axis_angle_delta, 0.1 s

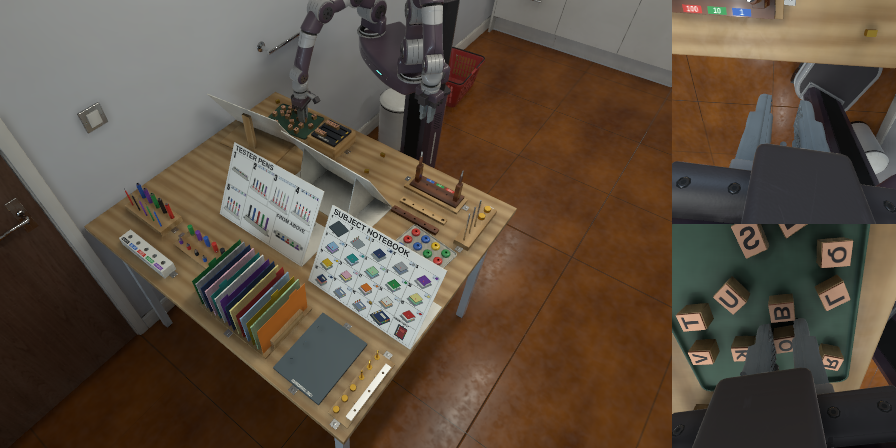R 463 -67 28, 1 0 -100, -76 -65 0, 19. L 138 431 269, -1 0 -100, 35 -94 -1, 23. Base. Camera 1013 1646 1420, -24 -59 -77, -91 41 -3

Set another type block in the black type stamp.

right position: 0.0 0.0 0.5; rotation: 0.99 0.15 0.00 0.4; gripper: 1.2
left position: 0.0 0.0 0.0
base: 0.0 0.0 0.0
